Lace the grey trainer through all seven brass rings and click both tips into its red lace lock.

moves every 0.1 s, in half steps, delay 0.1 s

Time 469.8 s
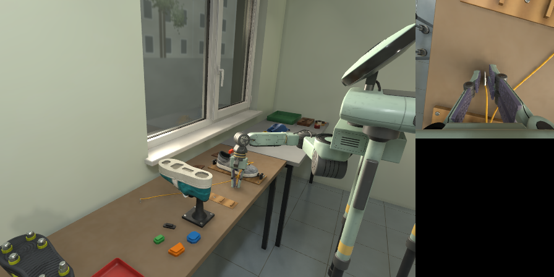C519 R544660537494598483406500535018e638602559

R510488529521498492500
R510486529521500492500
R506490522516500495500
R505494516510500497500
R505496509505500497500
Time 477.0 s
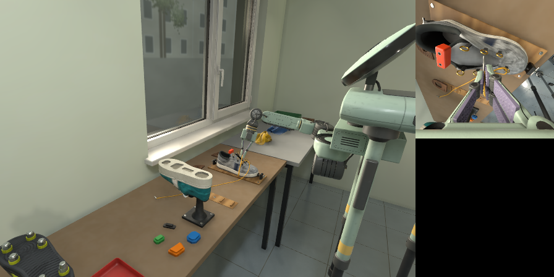C519 R556633572475595481595520475002e656590554

R503506517503504498500
R500510516517510494500
R496512512533516492500
R495512508539524488500
R494508506535532488500
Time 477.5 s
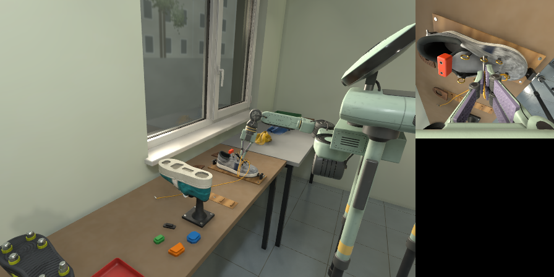C519 R556636576478598498593520470002e656584554

R493506504523544491500
R495502503511554496500
R495500503507558496500
R495500503505558497500
R496500505503558498500
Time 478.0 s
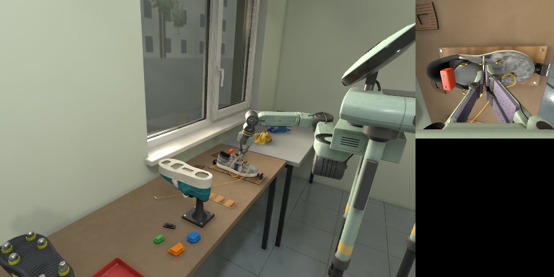C519 R554636577490597520574521436002e649574554

R501500509502554499500e473490505
R502498511500544500500
R502500508500530500507
R502500503500514500500
hold
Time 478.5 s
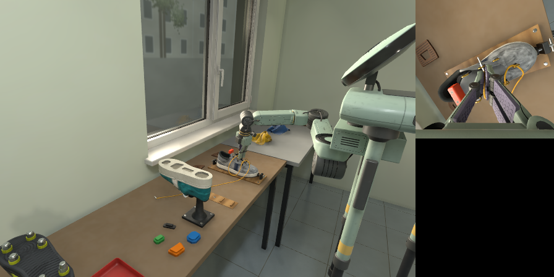C519 R555637579499597523546521414007e645572555

R500500500500500500500
R500498500
R499486498498498501500
R500476496498494504500
R502476496490480511500
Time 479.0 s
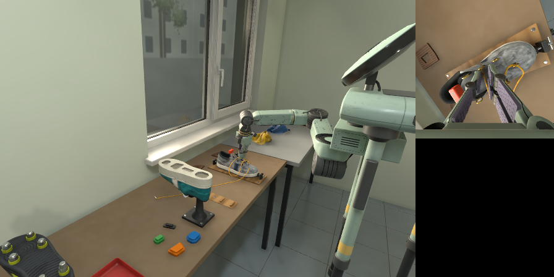C519 R554635579498597522546521414013e646572554

R504486502482464520500
R506492506476456526500
R506496506476454526500
R506496506478456525500
R506496506478458522500
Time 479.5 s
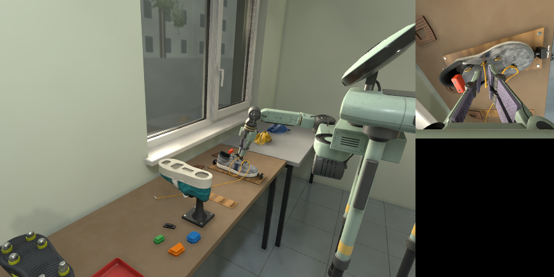C519 R556632579476597502569518430013e657585553

R502496503484468516500
R501498502488478512500
R500500500493486509500
R503500501496492505500
R503500501497496502500
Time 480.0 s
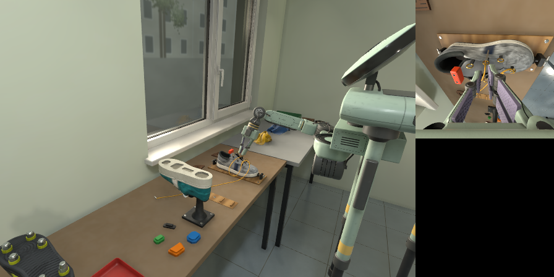C519 R556631580465592484580521444013e659592553

R501500502498498501500
R498500501500498500500
R500500500500498500500
R500500500
hold
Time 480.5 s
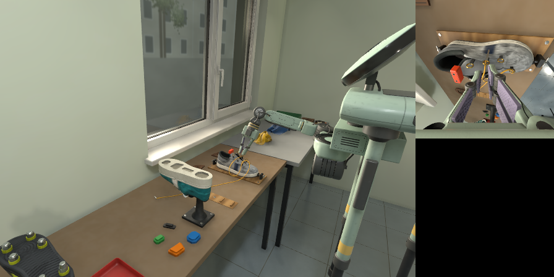C519 R557631580465592482581520446013e658593553

hold
R506504506495502508500
R514510515490506515500
R525520529480510526500
R531528535474512534500
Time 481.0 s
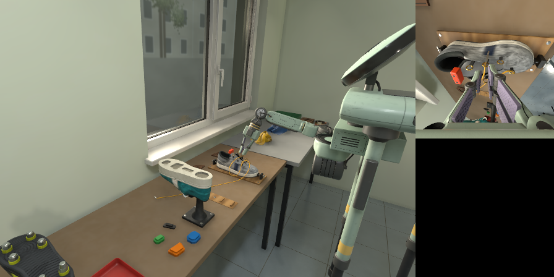C519 R558632582458589479578524443013e662599552

R529534532471516541500
R520532521472516543500
R507530508476514538500
R497526499482510527500
R491522493490504515500
